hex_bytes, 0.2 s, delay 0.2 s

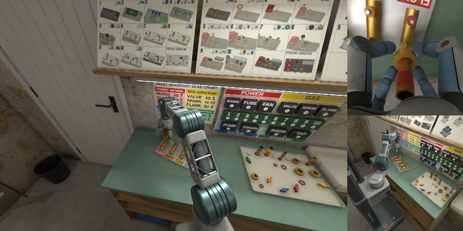R -49 643 609, 0 100 0, -47 0 88, 50, tips 0 -35 157, 34 0 157, 0 34 157, -34 0 157. Base. Camera 734, 0 61 79, 100 0 0

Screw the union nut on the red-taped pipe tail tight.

7FF8027F48167F52FDAFA800800800800800800800800800800800800800800800
